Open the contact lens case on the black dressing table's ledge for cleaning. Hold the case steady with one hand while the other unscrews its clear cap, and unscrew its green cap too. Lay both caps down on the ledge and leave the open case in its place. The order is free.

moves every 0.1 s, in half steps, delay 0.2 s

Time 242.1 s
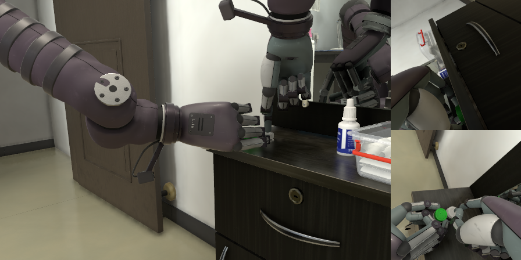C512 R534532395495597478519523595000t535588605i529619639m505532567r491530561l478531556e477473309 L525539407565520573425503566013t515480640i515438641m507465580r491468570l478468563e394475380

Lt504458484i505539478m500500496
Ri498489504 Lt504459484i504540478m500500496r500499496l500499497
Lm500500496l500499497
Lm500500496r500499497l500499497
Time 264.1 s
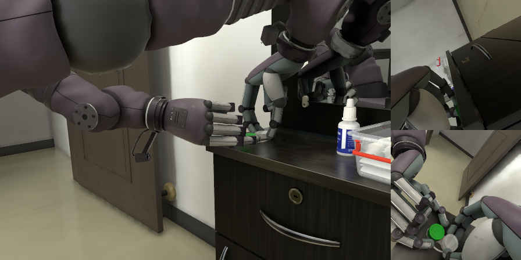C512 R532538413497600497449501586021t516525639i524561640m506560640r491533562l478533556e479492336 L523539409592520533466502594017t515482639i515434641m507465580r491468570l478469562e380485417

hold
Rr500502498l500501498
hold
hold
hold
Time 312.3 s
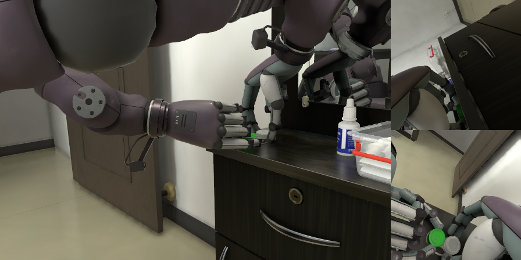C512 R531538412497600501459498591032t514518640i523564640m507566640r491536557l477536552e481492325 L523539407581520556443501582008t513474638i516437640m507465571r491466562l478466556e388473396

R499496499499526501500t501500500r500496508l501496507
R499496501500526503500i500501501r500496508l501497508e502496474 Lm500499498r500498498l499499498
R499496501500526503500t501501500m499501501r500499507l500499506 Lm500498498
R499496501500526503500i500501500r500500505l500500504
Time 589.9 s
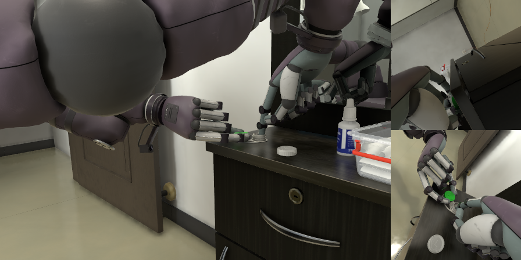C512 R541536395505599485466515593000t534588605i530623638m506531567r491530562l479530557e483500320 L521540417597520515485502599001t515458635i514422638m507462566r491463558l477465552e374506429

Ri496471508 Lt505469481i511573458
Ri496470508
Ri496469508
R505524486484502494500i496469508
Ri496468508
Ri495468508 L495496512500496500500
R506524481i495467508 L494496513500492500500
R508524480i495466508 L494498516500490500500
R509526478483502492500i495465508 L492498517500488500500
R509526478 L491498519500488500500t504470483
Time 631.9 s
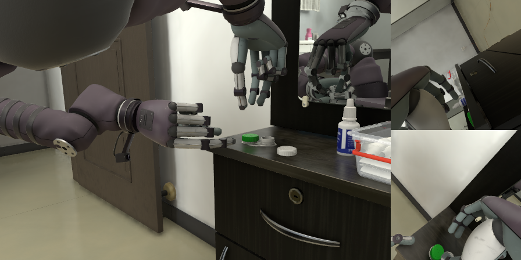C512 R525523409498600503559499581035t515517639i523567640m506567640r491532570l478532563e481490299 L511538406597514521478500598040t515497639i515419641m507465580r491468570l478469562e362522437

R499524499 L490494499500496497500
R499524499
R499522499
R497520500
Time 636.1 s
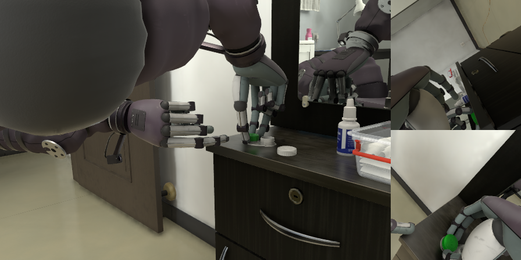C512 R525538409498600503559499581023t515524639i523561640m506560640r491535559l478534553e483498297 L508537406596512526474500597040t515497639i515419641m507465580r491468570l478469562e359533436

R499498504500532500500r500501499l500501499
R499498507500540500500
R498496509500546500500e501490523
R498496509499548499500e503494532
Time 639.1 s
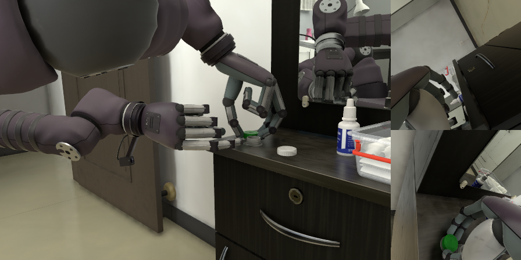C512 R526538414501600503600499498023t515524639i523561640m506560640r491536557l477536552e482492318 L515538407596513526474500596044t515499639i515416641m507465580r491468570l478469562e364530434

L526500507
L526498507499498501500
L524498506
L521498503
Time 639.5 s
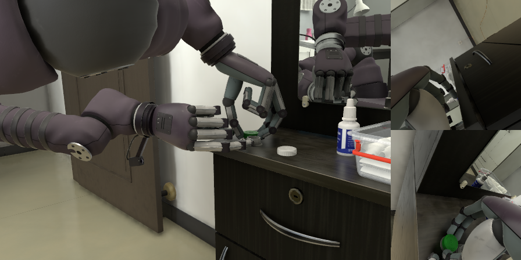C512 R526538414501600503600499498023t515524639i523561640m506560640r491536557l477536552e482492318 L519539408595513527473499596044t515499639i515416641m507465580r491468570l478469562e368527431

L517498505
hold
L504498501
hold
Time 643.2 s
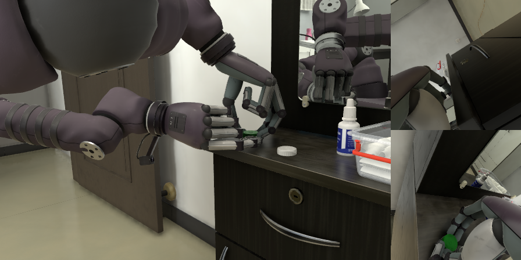C512 R526538414501600503600499498022t517524639i524561640m506559640r491536557l477536552e482492318 L524539409595514529471498596031t515492640i515428640m507463565r491463557l477465552e372525428

R499496501501486499500
R500496500501486499500
R500498500501486499500
hold
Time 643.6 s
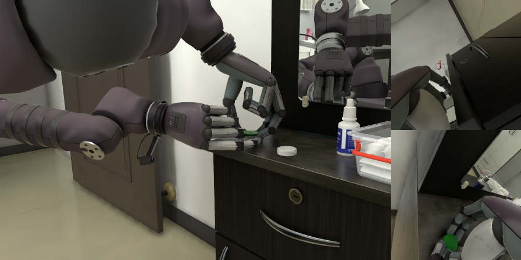C512 R526538413501600503600499502021t517524639i524561640m505559640r491536557l477536552e482492317 L524539409595514529471499596030t515491640i518428641m507463565r491463557l477465552e372525428

hold
Rt496537486
hold
hold
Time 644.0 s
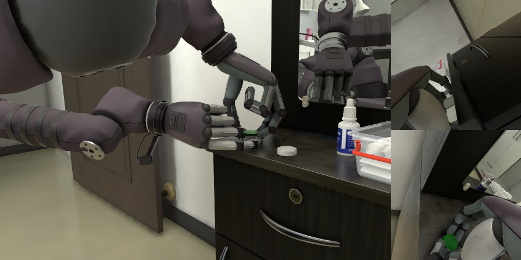C512 R526538413501600503600499508021t518524640i524561640m505558640r491536557l477536552e482492315 L524539409595514529470499595030t515491640i519428641m507463565r491463557l477465552e372526428

R497498500500494500500t497543481i496477491m500481491 Lt504454486i501544479
R497498500500492500500t497545480i496477490m500480490 Lt505453485i501546478
R497498500500488500500i496476490 Lt505452485
R497496500499488499500i497475489 Lt505454486i505547478
R496498502499486499500t495543480i497473488m501479489 Li505548477
R496498502500488500500
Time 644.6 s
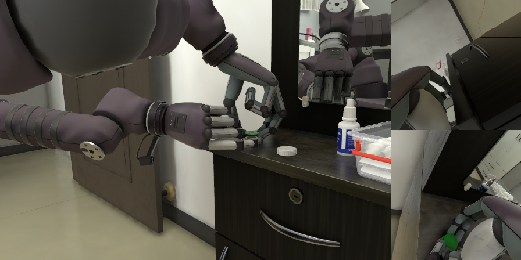C512 R526538413501600503599499510020t519526639i523563641m504559640r491536557l477536552e482492315 L524539409594514530470499595027t516487639i515427640m507463565r491463557l477465552e372526428

R496498502500490500500e503510494 Lt503458487
hold
hold
Rt499538483i494469486m499484491 Lt503457486i505538482
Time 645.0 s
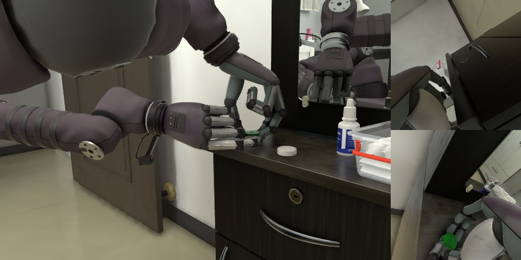C512 R527538413501600503599498515016t515529638i525565641m507555640r491536557l477536552e483492314 L524539410594514531469498595022t517485639i515434638m507463565r491463557l477465552e372527428

hold
hold
R493498502501498501500t497532487i499475490m499488494 Lt501464490i505530488
R493498502501500501500t495525491i501478492m499491496r500501499 L500498494t500471493i504523492m500499499
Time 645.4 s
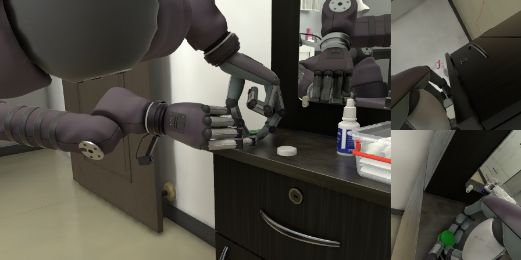C512 R527538413501600503599498515016t515530638i521565641m507555640r491536557l477536552e483493314 L524539410594514531469498595021t517485639i514436638m507463565r491463557l477465552e372527428

R493498502500504500500t493517494i501481493m500494497 Lt500479496i502515496l500499499
R493500502500504500500t492511497i500484495m500497498 Lt499485497i499509497
R493500502500504500500t494508498i498486496m500498499 Lt500488498i501508497
R493500502500504500500t495507498i498487496m500498499r500500501 L500498497t500490499i501507498m500501501l500500501
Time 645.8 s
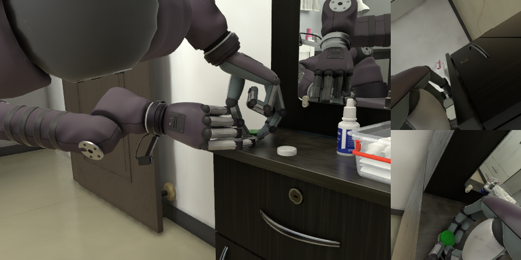C512 R527538413501600503599498514016t515530638i524566641m506556640r491537557l477536552e483493314 L524539409594514530470498595022t516486639i516436640m507462565r491463557l477464552e372527428

R494500500500506500500t496505498m500498499 Lt499492499i500506498
R494500500500506500500t497505498i499488496m500499499 Lt499492499i500505498
Lt499493500i500504499
Rt499504499i498489497 Lt500494500
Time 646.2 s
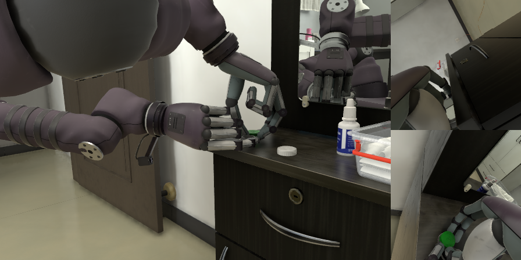C512 R526538413502600503600498510018t513529638i524565641m506557640r491537557l477536552e483492315 L524540409594514530470498595023t516487639i515434640m507463565r491463557l477464552e372526428

hold
Ri498490497 Li501504499
Rt500504499m500499500 Lt500494500
Ri499489497
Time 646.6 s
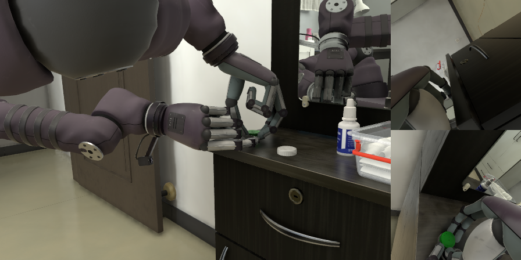C512 R527538413502600503600498508019t513528638i524565641m506557640r491537557l477536552e482492315 L524540409595514530470498596024t516487639i516433640m507463565r491463557l477464552e372526428

L499498499500500500500
Lt499499500i500499500m500500501r500501501l500501501
Lm500501503r500501503l500502502
Lt499498500m500501504r500502503l500502503
Rt501504500 Lr500501503
Lm500500502r500501502
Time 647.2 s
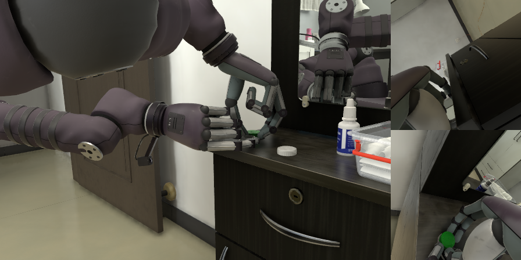C512 R526538413502600503600498508019t513527638i525565641m506557640r491537557l477536552e482492315 L523540409594514530470498595025t515488639i515432640m507463567r491464559l477465553e372527428

L500496500t500499500r500500501
Lt500499500m500500499r500499499l500500499
Rt502505499 Lt500502500i500498500
Ri498489497 Lt500504500i500495500
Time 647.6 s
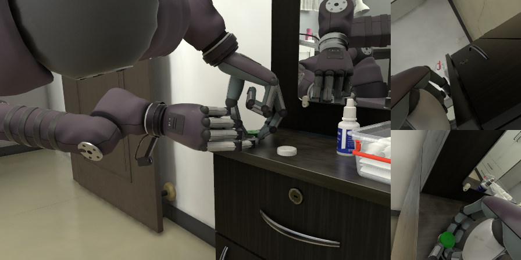C512 R526538413502600503600498509019t513527639i525564641m506557640r491537557l477536552e482492315 L523540409594514530470498595026t515488639i515432640m507464570r491465561l477466555e372527428

Lt500511500i500488500m500501502r500501502l500501502
Lt500513500i500488500m500501506r500502505l501502505
Rt502505499i498489496m500498498 Lt500511500m500500507r500503507l500501506
Rt503503499i498493497m500499499 Lt500502500m500500507r500502506l500501505
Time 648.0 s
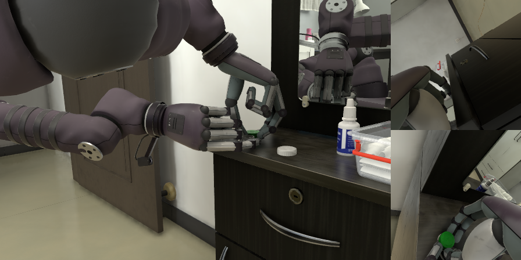C512 R526538413502600503600498509019t514527639i525564641m506557640r491537557l477536552e482492315 L523540409594514530470499595033t515493639i515426640m507464569r491465561l477466554e372526428

Rt503501500i499495499m500501500r500499501l500499501 Lt500497500m500500505r500501504l500501503
Ri499496499r500498503l500499502 Lt500496500r500500503l500501502
Rl500499503 Lm500500502
Rt501504499r500499503 Lt500499500l500500501
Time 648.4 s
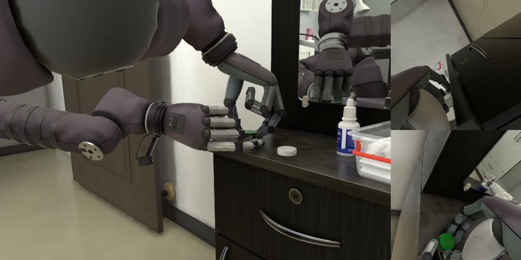C512 R526538413502600503600498509021t514523640i524562641m506556639r491536558l477535552e482492315 L524540409595514530470498596044t515500639i515418640m507465578r491468569l478468561e372526428

Rt501502500i500498500r500500501l500500501
Rt500501500i501500500r500501498l500500498
Rt500498500i500502500m500502500
Rt500496500i500504500m500504500
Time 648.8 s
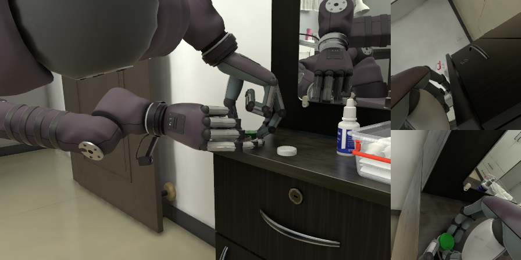C512 R526538413501600503600498509022t515523640i524562641m506557640r491535561l477534555e482492315 L524540409595514530470498596042t515499639i515418640m507465580r491467570l478469562e372526428

Rt500494500i499506500m500508500r500499502l500499502
Rt500494500i500503500r500498506l500498506
Rm500505501r500497508l501497506
Rt501497500i500499500r500498508l500499506
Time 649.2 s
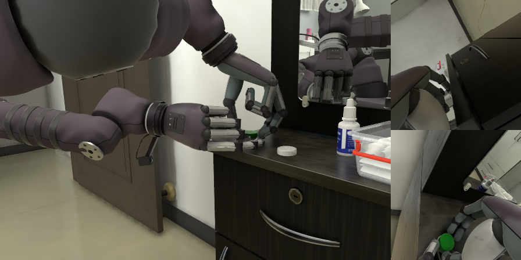C512 R526538413502600503600498509029t515520640i524566641m506561640r491536559l477534553e483492315 L524540409595514530470498596042t515499639i515418640m507465580r491467570l478469563e372526428

Rl500500504
Rr500499503l500500503
hold
Rt501500500
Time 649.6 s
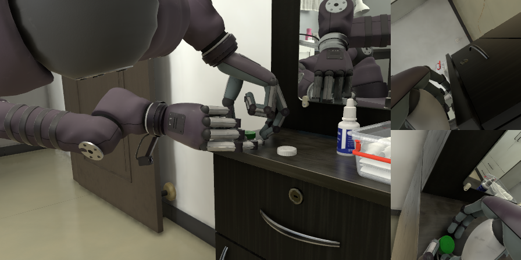C512 R526538413502600503600498509036t515516640i524567641m506566641r491533569l478532561e482492315 L524540409595514530470498595042t515499639i515418640m507465580r491467570l478469563e372526428

hold
Rt500501500
hold
hold
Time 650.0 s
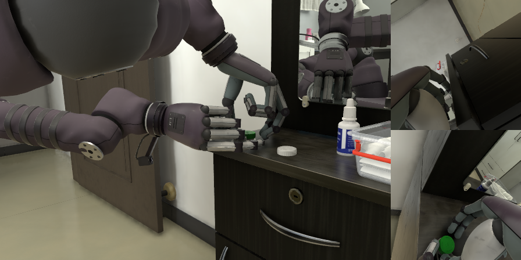C512 R526538413502600503600498509036t515516640i524567641m506566641r491532570l478532562e482492315 L524540409595514530470498596042t515499639i515418640m507465580r491467570l478469563e372526428

Rt500501500
hold
L496496502
Rt500501500
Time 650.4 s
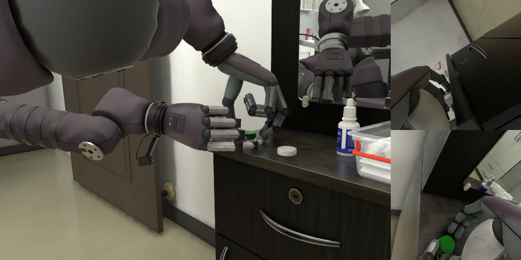C512 R526538413502600503600498509035t515517640i524567641m506566641r491532570l478532562e482492315 L524540409595514530470498596042t515499639i515418640m507465580r491467570l478469563e372526428

L497496503500502500500
hold
hold
L499498499
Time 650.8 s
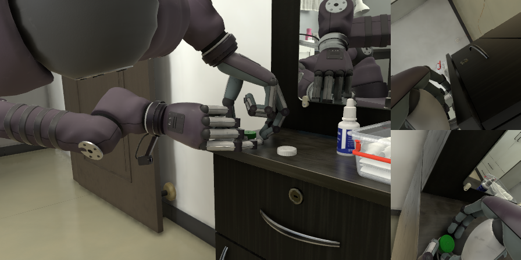C512 R526538413502600503600498509034t515517640i524567641m506566641r491532570l478532562e483492315 L523540409595514529471498596042t515499639i515418640m507465580r491467570l478469563e372524429

hold
R497496500 Lt500502500i500497500
R497492500 L496496502
R497490500 L495494506
Rt499500500 L493494510
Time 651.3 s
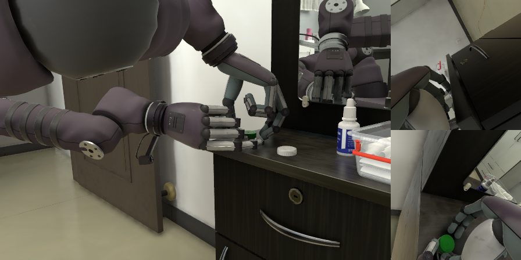C512 R526538413502600503600498509034t515518640i524567641m506566641r491532570l478532562e482492315 L524540409595514529471498596044t515500639i515417640m507465580r491467570l478469563e372524429

R497494500500506500500m500501500 L495494512
R497496500500514500500t500499500 L493496510
R496496504500524500500
R495496506500534500500 L496496504
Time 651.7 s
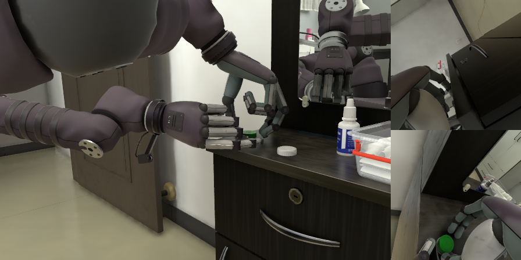C512 R526537413501600503600498507034t515518640i524567641m506566641r491532570l478532562e482492316 L523539411595514529471498596046t515501639i515415640m507465580r491467570l478469563e371522430

R493496507500538500500
R492498506500534500500e496506543
R494500503500526500500
R496504502 L499498499
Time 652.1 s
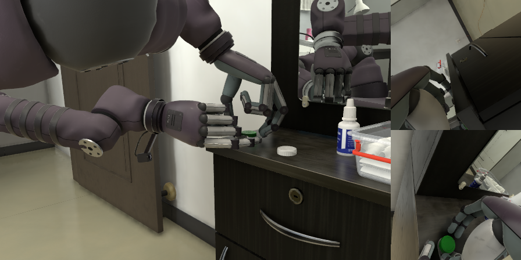C512 R525537414502600503599499490035t515517640i524567641m506567641r491532570l478532562e482491322 L523539412595514529471499596046t515501639i515415640m507465580r491467570l478469563e371522430

hold
hold
hold
Rt500505500i500494500m500495500
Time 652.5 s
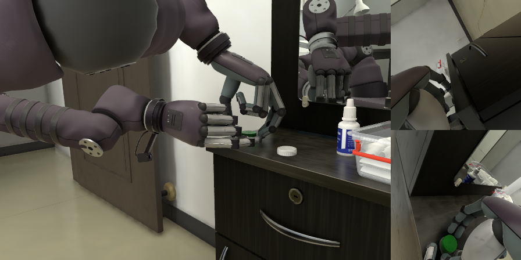C512 R525538415502600503598499481035t515517640i524567641m506567641r491532570l478532562e482492324 L523539412595514529471498596046t515501639i515415640m507465580r491467570l478469563e371522430

hold
Rt500505500i500494500m500495500
Rt500504500i500497500m500496500
Rt500503499i499497499m500499499
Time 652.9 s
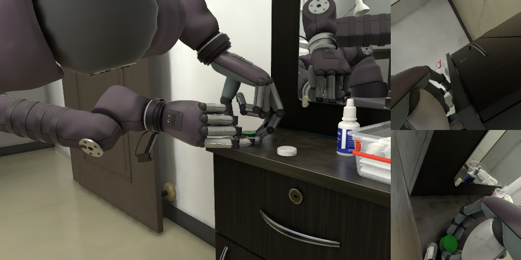C512 R525538415502600503598499481027t515521640i524562641m506562641r491532570l478532562e481492324 L523539412595514529471498596046t515501639i515415640m507465580r491467570l478469563e371522430

Rt501508498i499495498m500497498r500501497l500501498
Rt501511498i499494498m500496498r500500496l500500497
Rr500500496l500500497
Rt501511498i499493498m500495499r500501496l500501497
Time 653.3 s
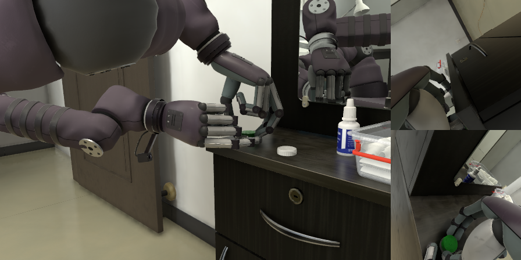C512 R525538415502600503598499481024t515522639i524561641m506561640r491533567l478532560e481492324 L523539412595514529471498596046t515501639i515415640m507465580r491467570l478469563e371522430

Rr500501496l500501497
Rl500501497
Rr500501497l500501497
hold
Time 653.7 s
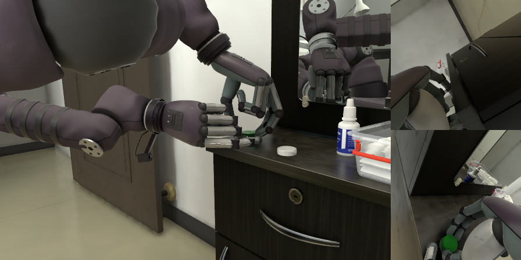C512 R525538415502600503598499481023t515522639i524561641m506560640r491533562l478533557e481492324 L523539412595514529471498596046t515501639i515415640m507465580r491467570l478469563e371522430

Rr500501497l500501497
hold
R499498499500492500500r500501498l499501498
R500498497500484500500
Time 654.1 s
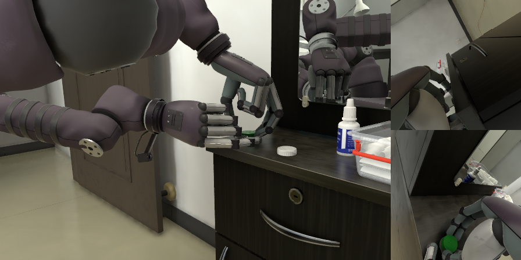C512 R525538415502600503598499481023t515522639i524561641m506560640r491534559l478534553e481492324 L523539412595514529471498596046t515501639i515415640m507465580r491467570l478469563e371522430

R501498496500474500500r500502499l499501499 L497498497
R501498496500468500500 L498498496
R501498496500464500500 L498498493
R501498496500462500500e504506460 L498498490499500499500
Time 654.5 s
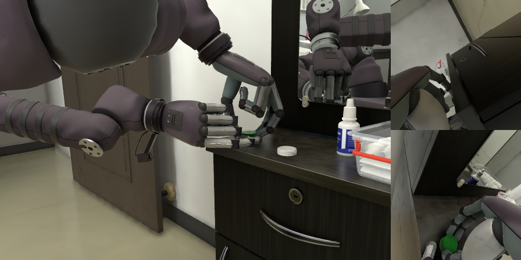C512 R525538414501600503600499490023t515522639i524561641m506560640r491536558l477535552e482492322 L523539412595514529471498596046t515501639i515415640m507465580r491467570l478469563e371522430

R501498496501460499500 L498498490
R501498496501462499500 L498500490499502499500
R501498496501466499500t501511498 L498498490
R500498497500474500500t501513497i498492497m500495498 L498498490
